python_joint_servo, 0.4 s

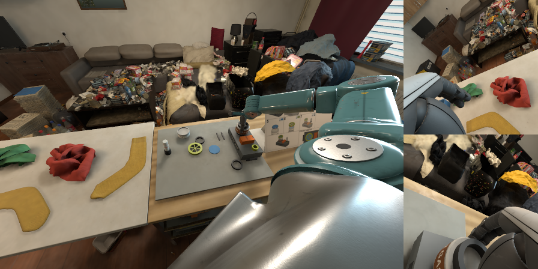R joints 64 92 -87 103 42 -58 92, 377 -597 104, -1 0 -100, 52 -85 -1, 62, tips 15 8 124, 21 85 125, 4 85 126. L joints 125 50 -73 101 89 -103 50, 450 250 526, 0 0 -100, -100 0 0, 96, tips 15 12 123, 21 -106 124, 4 -106 125. Torso joints 386. Head -42 45. Camera 104 -54 595, 53 -47 -70, -67 -75 0
right.servo_j([1.109, 1.603, -1.514, 1.800, 0.741, -1.011, 1.613])
right.gripper.move(0.062)
right.move_thumb(0.015, 0.008, 0.124)
right.move_index(0.021, 0.085, 0.125)
right.move_middle(0.004, 0.085, 0.126)
left.servo_j([2.185, 0.871, -1.272, 1.755, 1.546, -1.800, 0.871])
left.gripper.move(0.096)
left.move_thumb(0.015, 0.012, 0.123)
left.move_index(0.021, -0.106, 0.124)
left.move_middle(0.004, -0.106, 0.125)
torso.move(0.386)
head.move(-0.728, 0.777)

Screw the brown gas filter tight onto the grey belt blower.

right.servo_j([1.136, 1.331, -1.404, 1.542, 0.923, -1.615, 2.206])
right.gripper.move(0.047)
right.move_thumb(0.016, 0.026, 0.122)
right.move_index(0.020, 0.074, 0.125)
right.move_middle(0.004, 0.078, 0.125)
left.servo_j([2.185, 0.872, -1.272, 1.756, 1.547, -1.800, 0.872])
head.move(-0.727, 0.777)
